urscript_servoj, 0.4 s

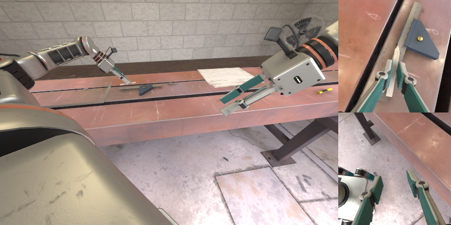R joints 102 15 -61 90 -105 105 -62, 524 68 1045, -18 58 -80, 95 30 0, 52. L joints -30 95 46 69 -84 85 -80, 587 694 912, 46 -32 -82, -56 -83 1, 11. Torso joints 178. Camera 187 49 1265, 60 44 -67, 59 -81 0
servoj([1.7885, 0.2669, -1.0641, 1.5707, -1.8373, 1.8266, -1.0828]) # right
rq_move(164) # right
servoj([-0.5245, 1.6571, 0.7946, 1.2084, -1.4633, 1.4878, -1.3991]) # left
rq_move(236) # left
set_torso([0.178])

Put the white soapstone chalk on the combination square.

servoj([1.7958, 0.2672, -1.0606, 1.5739, -1.8367, 1.8298, -1.0797]) # right
servoj([-0.6373, 1.7449, 0.8029, 1.0639, -1.3263, 1.5694, -1.7074]) # left
rq_move(255) # left
set_torso([0.176])
